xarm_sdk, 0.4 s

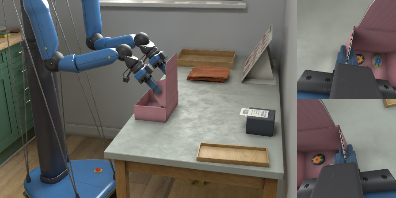R 575 -54 915, 66 15 -73, 22 -98 0, 7. L 546 161 915, 68 3 -74, 4 -100 0, 7. Base. Camera 1264 -1583 1530, -41 84 -37, 90 43 -3
right.set_servo_cartesian([574.9, -53.8, 915.0, 179.7, -42.8, 12.9])
right.set_gripper_position(59)
left.set_servo_cartesian([546.1, 160.7, 914.8, -179.9, -42.6, 2.2])
left.set_gripper_position(59)
base.move(0.0, 0.0, 0.0)

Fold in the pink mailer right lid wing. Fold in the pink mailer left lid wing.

right.set_servo_cartesian([552.4, -52.1, 899.0, 183.1, -60.3, 0.8])
right.set_gripper_position(0)
left.set_servo_cartesian([524.4, 152.6, 898.8, -181.5, -60.1, 12.9])
left.set_gripper_position(0)
